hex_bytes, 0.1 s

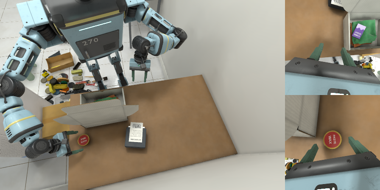R -341 850 95, 50 83 25, 45 0 -89, 100. L 10 692 429, -2 92 -40, -100 0 7, 58. Base. Camera 901, 4 90 43, 100 -4 0

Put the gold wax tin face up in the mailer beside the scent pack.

7E07F9881800800800171800800800800800800789800800800
